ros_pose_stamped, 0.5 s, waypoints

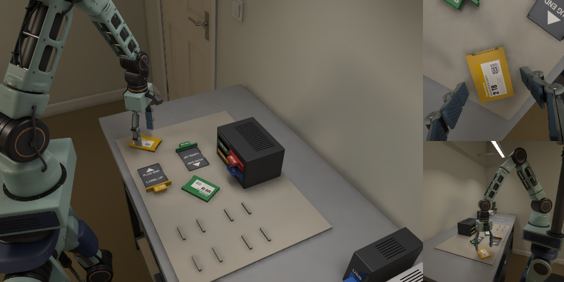R 303 317 63, 0 0 -100, -45 -89 0, 90. Base. Camera 341 -728 846, 15 77 -62, 98 -19 1
pose: {position: {x: 0.3028, y: 0.3173, z: 0.0627}, orientation: {x: -0.972, y: 0.233, z: 0.000, w: 0.000}}
gripper: {position: 0.0898}
base: {forward: 0.0000, left: 0.0000, turn_left: 0.000}

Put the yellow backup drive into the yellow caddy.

pose: {position: {x: 0.2973, y: 0.3261, z: 0.0607}, orientation: {x: -0.971, y: 0.239, z: -0.001, w: 0.004}}
base: {forward: 0.0001, left: 0.0000, turn_left: 0.000}
